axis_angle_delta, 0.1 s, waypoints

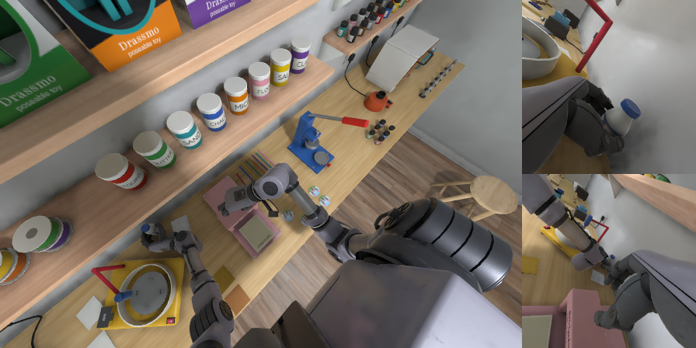R 360 -57 1039, 10 16 -98, 49 85 19, 46, tips 15 16 124, 23 78 126, 5 77 125, -11 40 66, -27 38 60. L 593 273 858, 96 1 -27, 2 -100 0, 41, tips 15 -16 125, 23 -73 125, 5 -71 126, -13 -70 122, -37 -88 109. Base. Camera 202 -39 1691, 28 -26 -92, -68 -73 0

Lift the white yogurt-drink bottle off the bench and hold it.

right position: 0.0 0.0 0.0; rotation: 0.80 0.04 -0.59 0.3; thumb: -0.1 -0.1 0.0; index: 0.0 0.0 0.0; middle: 0.0 0.0 0.0; ring: 0.0 0.0 0.0; little: 0.0 0.0 -0.1
left position: 0.0 0.0 0.1; rotation: 0.90 -0.13 -0.42 0.1; gripper: 3.8; thumb: 0.0 -0.6 -0.1; index: 0.0 0.1 0.0; middle: 0.0 0.0 -0.1; ring: 0.0 0.2 0.0; little: 0.0 0.0 0.0
base: 0.0 0.0 0.0
